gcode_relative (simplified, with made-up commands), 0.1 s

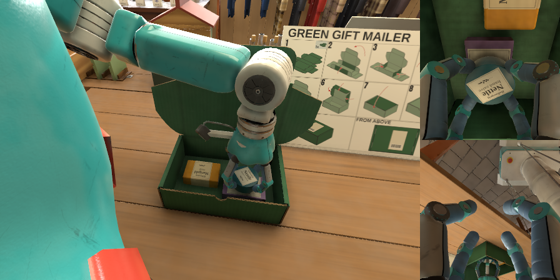R 330 -215 209, -1 20 -98, -71 69 15, 45, tips 0 -29 124, 29 0 123, 0 29 123, -29 0 123. L 336 245 53, -1 1 -100, -2 100 1, 49, tips 0 31 123, 31 0 123, 0 -32 123, -32 0 122. Base. Head 55 42. Camera 124 68 395, 42 61 -67, 82 -57 0

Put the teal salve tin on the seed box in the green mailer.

T1 G91 G1 X0.0 Y0.0 Z0.0 A0.0 B0.0 C0.0 S44.7
T2 G91 G1 X-0.4 Y0.5 Z-2.5 A0.0 B0.0 C0.0 S34.5
